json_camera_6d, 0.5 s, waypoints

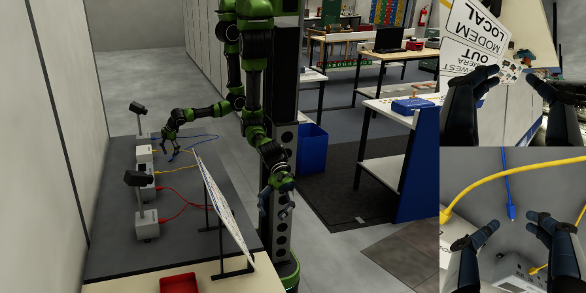R -285 36 1929, 1 93 38, 90 16 -41, 44, tips 0 -31 146, 12 30 147, -12 30 147. L 172 218 1101, -34 84 -42, 90 16 -41, 44, tips 0 31 145, 12 -30 146, -12 -30 147. Base. Camera 899, -3 -91 -42
{"right": {"position": [-0.285, 0.036, 1.929], "rotation": [0.436, -0.342, 0.832, 0.900, 0.159, -0.406], "gripper": 0.044, "thumb": [0.000, -0.031, 0.146], "index": [0.012, 0.030, 0.147], "middle": [-0.012, 0.030, 0.147]}, "left": {"position": [0.172, 0.218, 1.101], "rotation": [0.281, 0.513, 0.811, 0.898, 0.159, -0.411], "gripper": 0.044, "thumb": [0.000, 0.031, 0.145], "index": [0.012, -0.030, 0.146], "middle": [-0.012, -0.030, 0.147]}, "base": [0.000, 0.000, 0.000]}

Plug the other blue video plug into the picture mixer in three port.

{"right": {"position": [-0.286, 0.037, 1.934], "rotation": [0.435, -0.354, 0.828, 0.897, 0.095, -0.432], "gripper": 0.031, "thumb": [0.000, -0.022, 0.146], "index": [0.012, 0.022, 0.147], "middle": [-0.012, 0.021, 0.147]}, "left": {"position": [0.172, 0.218, 1.101], "rotation": [0.281, 0.514, 0.811, 0.898, 0.158, -0.411], "gripper": 0.044, "thumb": [0.000, 0.032, 0.145], "index": [0.012, -0.030, 0.146], "middle": [-0.012, -0.030, 0.146]}, "base": [0.000, 0.000, 0.000]}
